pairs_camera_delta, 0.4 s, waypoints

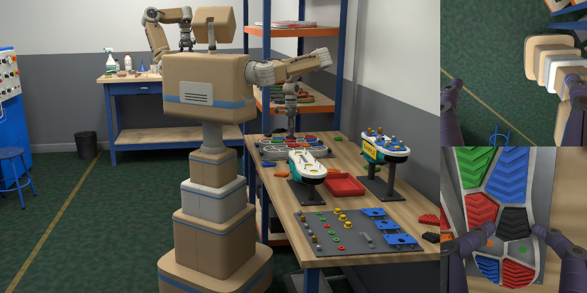R 363 -60 2151, 1 99 15, 2 -15 99, 45, tips 0 -31 146, 0 30 146. L -192 -470 2409, 2 95 30, 83 15 -54, 126, tips 0 75 146, 0 -74 147. Base. Camera 649, -2 -95 -30

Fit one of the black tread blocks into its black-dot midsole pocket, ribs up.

R: position x=+0 y=-8 z=-4 rotation rx=+8.9 ry=-0.1 rz=-0.2 grip=+1 thumb thumb_x=+0 thumb_y=+0 thumb_z=+0 index index_x=+0 index_y=+0 index_z=+0 | L: position x=+0 y=+0 z=-1
